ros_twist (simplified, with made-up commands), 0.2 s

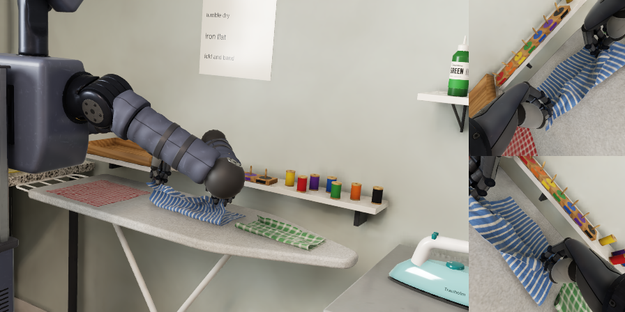R 489 -291 936, -6 -1 -100, 98 20 -7, 0, tips 16 56 118, 28 58 125, 4 58 125, -12 52 122, -28 55 109. L 471 -84 967, -14 3 -99, -96 23 14, 0, tips 19 -47 122, 23 -59 126, 4 -48 121, -13 -50 122, -28 -52 109. Base. Camera -926 -1122 1403, 86 47 -19, 49 -87 7

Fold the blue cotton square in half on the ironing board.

right_twist: {linear: {x: -0.014, y: -0.001, z: 0.007}, angular: {x: 0.00, y: 0.00, z: 0.00}}
right_gripper: {position: 0.000}
right_thumb: {thumb_x: 0.000, thumb_y: 0.000, thumb_z: 0.000}
right_index: {index_x: 0.000, index_y: 0.000, index_z: 0.000}
right_middle: {middle_x: 0.000, middle_y: 0.000, middle_z: 0.000}
right_ring: {ring_x: 0.000, ring_y: 0.000, ring_z: 0.000}
right_little: {little_x: 0.000, little_y: 0.000, little_z: 0.000}
left_twist: {linear: {x: -0.068, y: 0.002, z: -0.022}, angular: {x: 0.00, y: 0.00, z: 0.00}}
left_gripper: {position: 0.000}
left_thumb: {thumb_x: 0.000, thumb_y: 0.000, thumb_z: 0.000}
left_index: {index_x: 0.000, index_y: 0.000, index_z: 0.000}
left_middle: {middle_x: 0.000, middle_y: 0.000, middle_z: 0.000}
left_ring: {ring_x: 0.000, ring_y: 0.000, ring_z: 0.000}
left_little: {little_x: 0.000, little_y: 0.000, little_z: 0.000}
cmd_vel: {linear: {x: 0.000, y: 0.000}, angular: {z: 0.00}}
